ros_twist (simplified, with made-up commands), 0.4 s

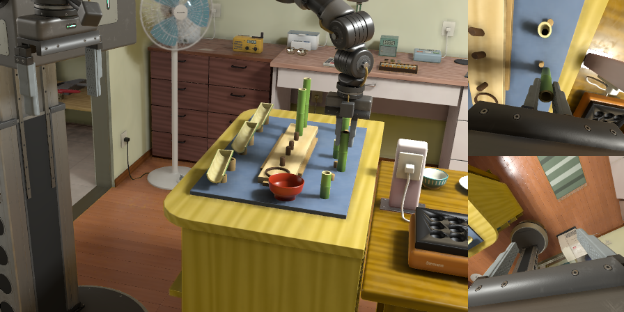R 454 -358 367, 0 0 -100, 0 -100 0, 110. L 602 426 94, 0 0 -100, 96 28 0, 22. Base. Camera 1111 -947 629, -48 79 -38, 85 53 3

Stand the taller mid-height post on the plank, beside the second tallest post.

right_twist: {linear: {x: 0.000, y: 0.000, z: 0.000}, angular: {x: 0.00, y: 0.00, z: 0.00}}
right_gripper: {position: 0.110}
left_twist: {linear: {x: -0.030, y: 0.015, z: 0.103}, angular: {x: 0.00, y: 0.00, z: -0.10}}
left_gripper: {position: 0.000}
cmd_vel: {linear: {x: 0.000, y: 0.000}, angular: {z: 0.000}}
